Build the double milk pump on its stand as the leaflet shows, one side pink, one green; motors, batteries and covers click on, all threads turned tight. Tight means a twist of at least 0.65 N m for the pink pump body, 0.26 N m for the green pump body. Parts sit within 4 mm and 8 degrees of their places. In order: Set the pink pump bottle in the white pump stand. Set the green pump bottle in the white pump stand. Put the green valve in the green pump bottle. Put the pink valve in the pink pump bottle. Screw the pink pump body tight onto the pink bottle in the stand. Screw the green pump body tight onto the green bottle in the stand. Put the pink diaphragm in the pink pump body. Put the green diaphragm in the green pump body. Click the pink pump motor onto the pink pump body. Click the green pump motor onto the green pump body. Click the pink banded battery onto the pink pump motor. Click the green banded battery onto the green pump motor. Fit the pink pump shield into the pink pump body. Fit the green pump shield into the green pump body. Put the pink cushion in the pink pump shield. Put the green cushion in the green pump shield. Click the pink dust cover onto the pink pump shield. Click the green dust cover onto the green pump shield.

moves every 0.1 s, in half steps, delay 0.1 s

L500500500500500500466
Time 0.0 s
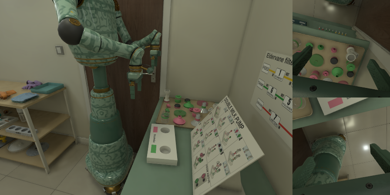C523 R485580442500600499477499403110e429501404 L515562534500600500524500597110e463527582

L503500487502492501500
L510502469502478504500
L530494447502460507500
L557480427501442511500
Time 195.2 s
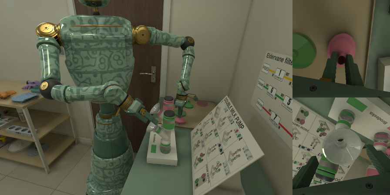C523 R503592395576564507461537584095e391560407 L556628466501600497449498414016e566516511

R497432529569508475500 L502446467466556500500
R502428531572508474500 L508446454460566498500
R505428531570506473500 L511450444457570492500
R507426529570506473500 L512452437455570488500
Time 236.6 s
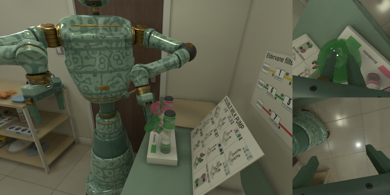C523 R410572371501600501477501403094e341519391 L503593394521592467472538588022e551524449

L504512501
L507520504503500500500
L510528506
L515532505506498500500
L517530504
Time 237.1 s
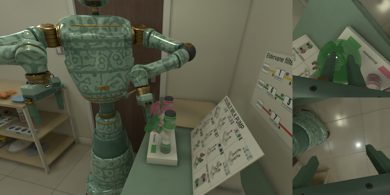C523 R410572371501600501477501403094e341519391 L502594394520592467473538588022e551525450

L517526504
L513514503503498500500
L507500501
L506498500501498498500
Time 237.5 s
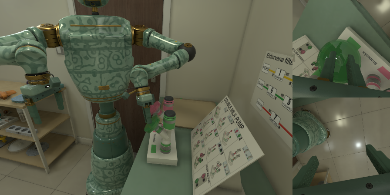C523 R410572371501600501477501403094e341519391 L503594394520592467472538588022e552525450

hold
hold
L502502501500500497516
hold
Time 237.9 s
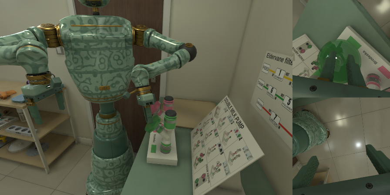C523 R410572371501600501477501403094e341519391 L503594394520592467472538588027e551525450

hold
hold
L499498502
L498488506
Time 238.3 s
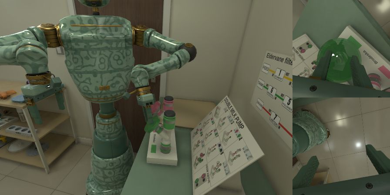C523 R410572371501600501477501403094e341519391 L503594394521592467472538588038e551525449

L497474510500498500500
L500452516502482504500
L512432523503462508500
L545428530505438515500
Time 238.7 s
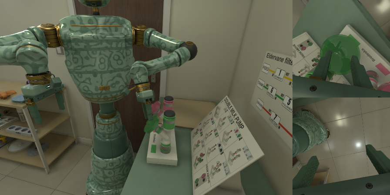C523 R410572371501600501477501403094e341519391 L503586396522593470464536586038e553519450

L578432535506420521500
L601444536508410525500
L611456537511408528500
L615466535509406529500
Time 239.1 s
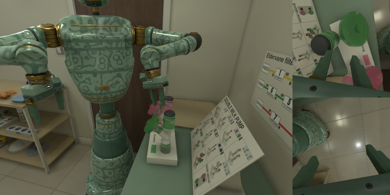C523 R410572371501600501477501403094e341519391 L520573404519597486417523551038e562509464

L615472532508408528500
L607486528507416522500
L591502522504426517500
L559514514502450510500
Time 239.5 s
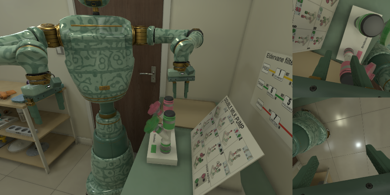C523 R410572371501600501477501403094e341519391 L544569410503600499400503491038e567507480

L529520506502472504500
L509514502500488500500
hold
hold
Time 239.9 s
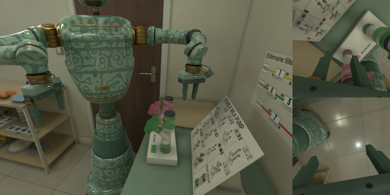C523 R410572371501600501477501403094e341519391 L550572411499600500404499471038e567508482

hold
hold
hold
hold
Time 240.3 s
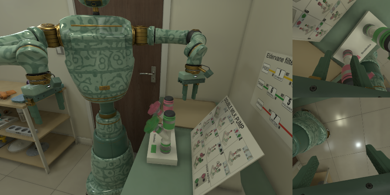C523 R410572371501600501477501403094e341519391 L550572412500600500404500472038e567508482

hold
hold
hold
hold
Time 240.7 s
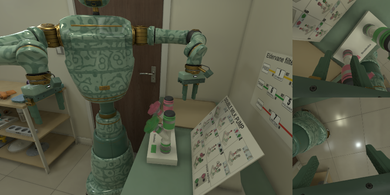C523 R410572371501600501477501403094e341519391 L550572411500600500404500472038e567508482

done
